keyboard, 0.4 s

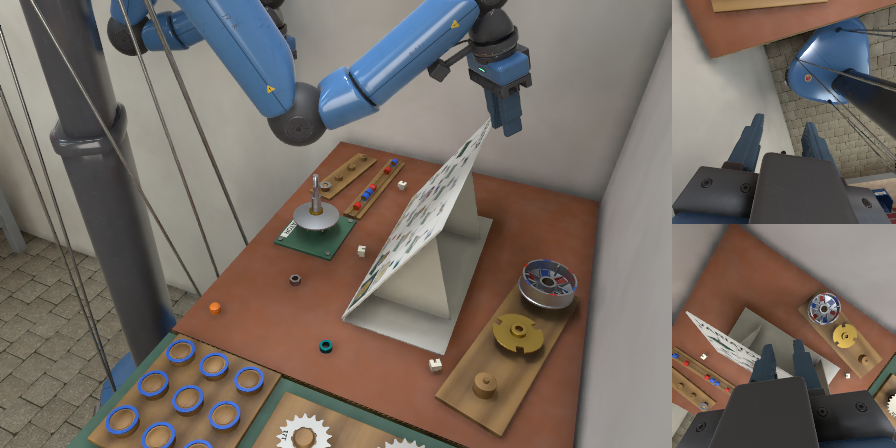R 279 402 778, 34 94 3, 32 -8 -94, 24. L -133 530 1168, 1 100 0, -76 1 -65, 49. Base. Camera 704, 1 62 79, 100 -1 0

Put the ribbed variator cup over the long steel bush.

R> d4 f11 s5 q1 j1
